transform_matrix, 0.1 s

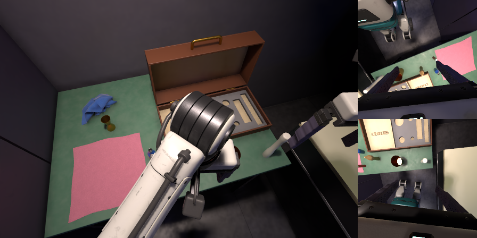R 433 -78 1169, 0 0 -100, 0 -100 0, 128. L 363 250 1139, 0 0 -100, 0 100 0, 128. Base. Camera 253 280 1584, 53 -1 -85, -3 -100 -1
right matrix: 1.000 0.000 0.002 0.433 0.000 -1.000 0.002 -0.078 0.002 -0.002 -1.000 1.169; gripper: 0.128
left matrix: -1.000 0.000 0.000 0.363 0.000 1.000 0.000 0.250 0.000 0.000 -1.000 1.139; gripper: 0.128
base: 0.000 0.000 0.000

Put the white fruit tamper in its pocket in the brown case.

right gripper: 0.115
